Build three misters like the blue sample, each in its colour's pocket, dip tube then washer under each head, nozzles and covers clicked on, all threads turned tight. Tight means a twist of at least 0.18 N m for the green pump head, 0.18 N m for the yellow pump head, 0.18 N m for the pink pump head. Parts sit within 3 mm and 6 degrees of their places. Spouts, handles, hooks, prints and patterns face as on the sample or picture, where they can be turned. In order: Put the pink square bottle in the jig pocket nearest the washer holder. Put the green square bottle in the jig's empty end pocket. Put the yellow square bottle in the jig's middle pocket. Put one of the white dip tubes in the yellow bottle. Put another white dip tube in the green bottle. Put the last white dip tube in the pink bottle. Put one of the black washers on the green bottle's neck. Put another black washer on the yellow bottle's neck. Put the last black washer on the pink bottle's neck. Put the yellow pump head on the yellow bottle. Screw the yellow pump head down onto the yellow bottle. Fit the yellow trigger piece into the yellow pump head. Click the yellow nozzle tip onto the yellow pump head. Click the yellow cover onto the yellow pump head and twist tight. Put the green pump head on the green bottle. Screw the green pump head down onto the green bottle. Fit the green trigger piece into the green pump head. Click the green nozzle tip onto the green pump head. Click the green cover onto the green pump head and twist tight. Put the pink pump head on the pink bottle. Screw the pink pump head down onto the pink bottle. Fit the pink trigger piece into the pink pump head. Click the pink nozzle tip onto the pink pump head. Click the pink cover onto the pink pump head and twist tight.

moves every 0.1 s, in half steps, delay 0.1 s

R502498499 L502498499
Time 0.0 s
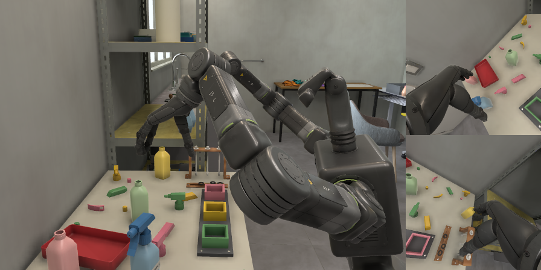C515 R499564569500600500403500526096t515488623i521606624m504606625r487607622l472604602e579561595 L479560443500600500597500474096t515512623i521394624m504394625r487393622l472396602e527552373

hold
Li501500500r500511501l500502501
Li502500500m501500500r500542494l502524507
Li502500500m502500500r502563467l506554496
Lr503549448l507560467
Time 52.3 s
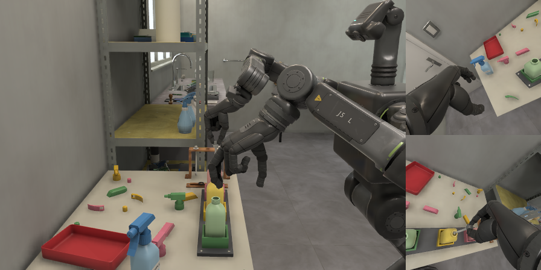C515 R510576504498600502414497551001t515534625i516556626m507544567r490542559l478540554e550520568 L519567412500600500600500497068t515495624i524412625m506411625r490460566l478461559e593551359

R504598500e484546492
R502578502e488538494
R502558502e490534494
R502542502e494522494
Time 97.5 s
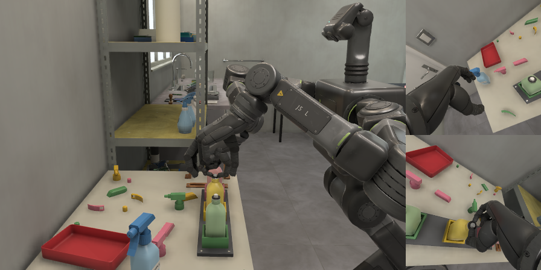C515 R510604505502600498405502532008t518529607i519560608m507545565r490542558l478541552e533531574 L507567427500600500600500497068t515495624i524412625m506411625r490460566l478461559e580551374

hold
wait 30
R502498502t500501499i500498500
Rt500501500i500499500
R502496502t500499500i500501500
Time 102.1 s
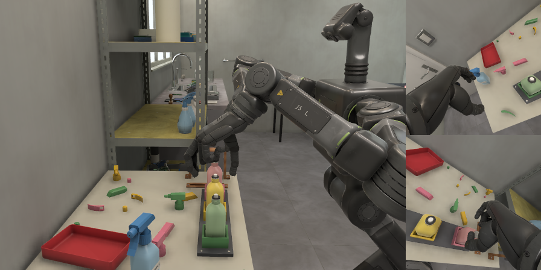C515 R510593535501600499402501521022t516521607i517573608m507543574r490541564l478540558e549527610 L507567427500600500600500497068t515495624i524412625m506411625r490460566l478461559e580551374

R503568608500484502500l501500501e575550598
R503578604500486502500r500499501e575554586
R503584600500486502500e576550572
R503588590500488502500l500499501
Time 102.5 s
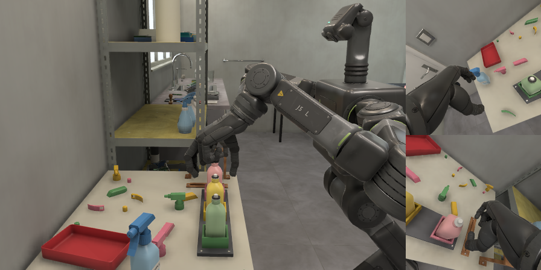C515 R511607556500600499401500510022t516521607i517573608m506543574r490540566l479540559e564537627 L507567427500600500600500497068t515495624i524412625m506411625r490460566l478461559e580551374

R502590578500490500500
R502574556500494500500
R501556536502496500500
R500532516
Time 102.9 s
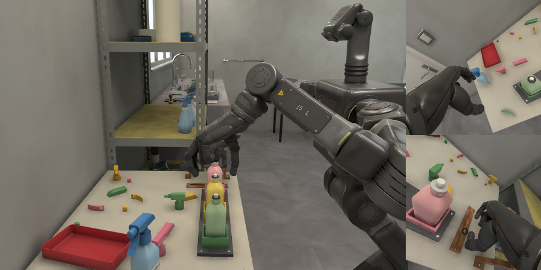C515 R511624570500600499400500504022t516521607i517573608m506543574r490540566l478539560e572544633 L507567427500600500600500497068t515495624i524412625m506411625r490460566l478461559e580551374

hold
hold
hold
hold
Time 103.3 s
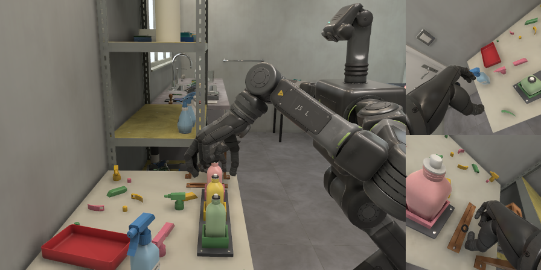C515 R511627572500600500400500503022t516521607i517573608m506543574r490540566l478539560e572545633 L507567427500600500600500497068t515495624i524412625m506411625r490460566l478461559e580551374

hold
R500498498
hold
hold
R500498500
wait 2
R500512502t500501499i500499500
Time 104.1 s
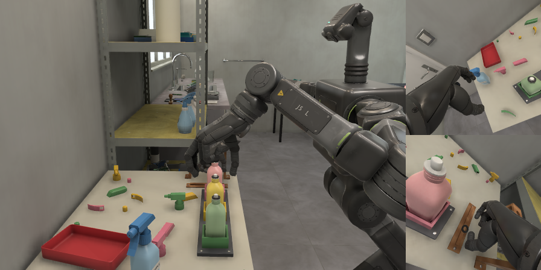C515 R511627571500600500400500503022t516521607i517573608m506543574r490540566l478539560e572545633 L507567427500600500600500497068t515495624i524412625m506411625r490460566l478461559e580551374

R500528502
R502542502e490516494
R500544502e488518492
R500538500e490516494
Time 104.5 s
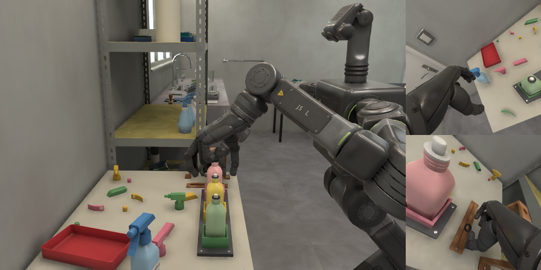C515 R511633572500600500400500503020t517522606i517572608m506543574r490540566l478539560e571547632 L507567427500600500600500497068t515495624i524412625m506411625r490460566l478461559e580551374

R500528500498500502500e494514496
R500514500
R502506502500500500500
hold
